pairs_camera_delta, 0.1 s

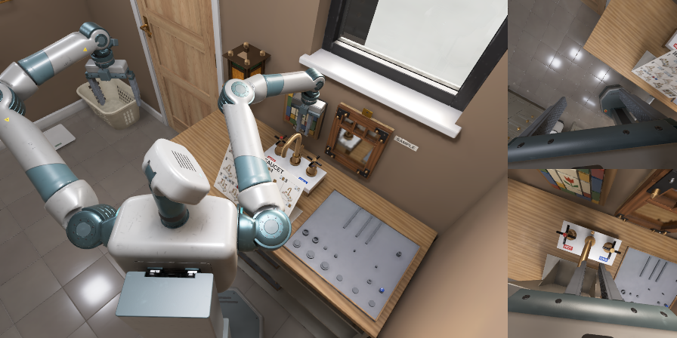R 214 -171 1353, -3 62 78, 85 43 -31, 30. L -508 -258 1179, -2 63 78, 100 2 1, 128. Base. Camera 1279, 2 -63 -78

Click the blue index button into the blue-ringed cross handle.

R: position x=+29 y=+64 z=-27 rotation rx=-0.7 ry=+6.7 rz=+7.7 | L: position x=+0 y=+0 z=+0 rotation rx=+0.1 ry=+0.0 rz=+0.0 | base forward=+0 left=+0 turn_left=+0.0
